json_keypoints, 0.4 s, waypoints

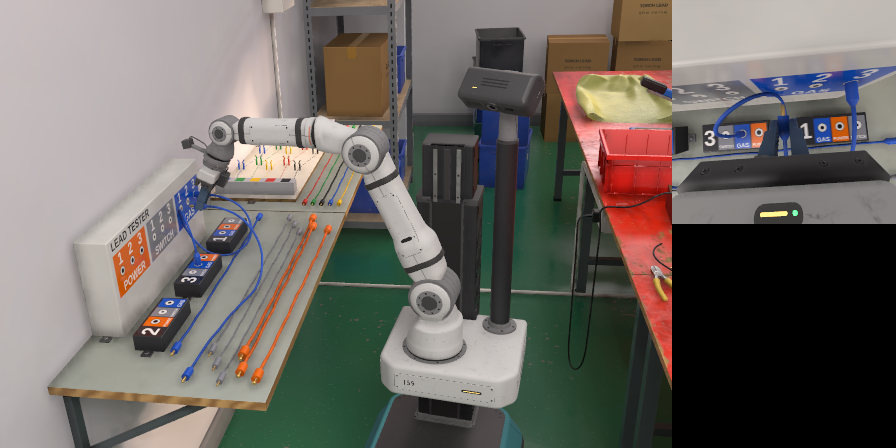R 57 -632 166, 5 -41 -91, -99 -14 0, 14. Base. Camera 1663 315 897, -86 -31 -41, -31 95 -5
{"arm": {"points": [50.1, -582.0, 274.6, 73.6, -629.2, 165.5, 39.7, -634.0, 165.6]}, "base": [0.0, 0.0, 0.000]}

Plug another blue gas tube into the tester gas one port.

{"arm": {"points": [50.3, -587.2, 266.3, 66.9, -635.7, 157.3, 47.1, -638.4, 157.4]}, "base": [-0.1, 0.0, 0.000]}
